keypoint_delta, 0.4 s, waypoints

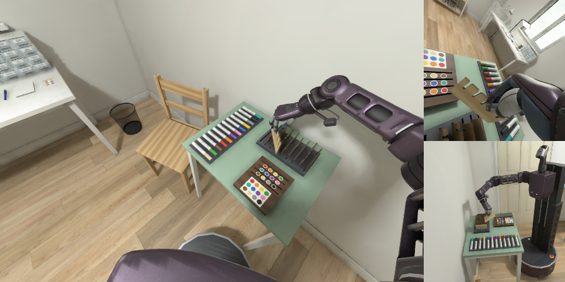R 244 419 383, 0 100 9, -99 -1 14, 0, tips 13 33 104, 21 44 106, 5 45 105, -8 36 47, -18 35 43. Base. Camera 572, 0 79 61, 100 0 0

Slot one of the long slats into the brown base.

R492510452501501494503502473t502514495i497491496m499494497r500500500l500499501 B500500500
